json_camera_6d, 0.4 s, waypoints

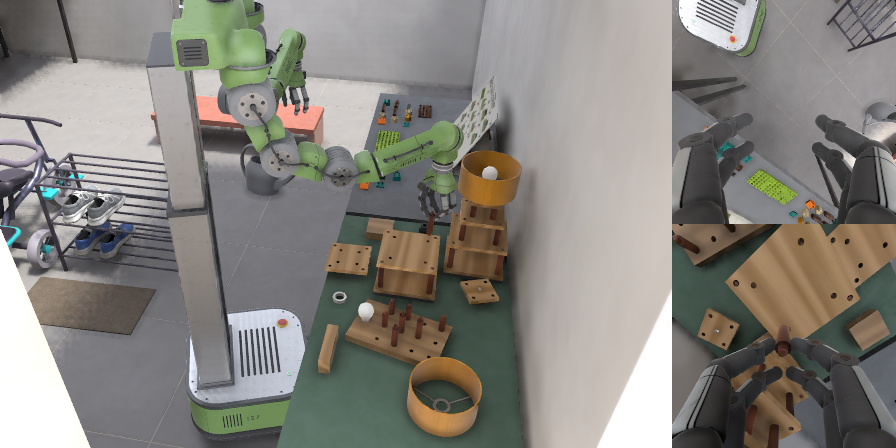R 296 -33 1738, -1 81 59, -67 -44 60, 14, tips 18 -15 146, 18 15 147, -18 9 145, -18 -10 145. L -158 -450 2240, -1 81 59, -53 -51 68, 69, tips 18 43 147, 18 -43 147, -18 -43 146, -18 43 147. Base. Camera 1228, 1 -81 -59
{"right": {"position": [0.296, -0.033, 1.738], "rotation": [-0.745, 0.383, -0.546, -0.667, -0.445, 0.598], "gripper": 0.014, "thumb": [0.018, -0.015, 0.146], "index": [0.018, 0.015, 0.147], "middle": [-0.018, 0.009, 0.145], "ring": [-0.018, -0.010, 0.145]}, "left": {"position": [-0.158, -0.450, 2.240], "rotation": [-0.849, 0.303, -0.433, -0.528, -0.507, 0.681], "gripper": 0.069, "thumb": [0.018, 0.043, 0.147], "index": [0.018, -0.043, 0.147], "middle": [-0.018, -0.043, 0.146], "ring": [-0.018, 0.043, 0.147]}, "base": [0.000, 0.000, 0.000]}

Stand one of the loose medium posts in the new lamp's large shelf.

{"right": {"position": [0.298, -0.027, 1.760], "rotation": [-0.745, 0.389, -0.542, -0.667, -0.447, 0.596], "gripper": 0.000, "thumb": [0.018, -0.011, 0.145], "index": [0.018, 0.008, 0.144], "middle": [-0.018, 0.009, 0.144], "ring": [-0.018, -0.011, 0.145]}, "left": {"position": [-0.158, -0.450, 2.240], "rotation": [-0.849, 0.303, -0.433, -0.528, -0.507, 0.681], "gripper": 0.070, "thumb": [0.018, 0.043, 0.147], "index": [0.018, -0.043, 0.146], "middle": [-0.018, -0.043, 0.146], "ring": [-0.018, 0.042, 0.146]}, "base": [0.000, 0.000, 0.001]}
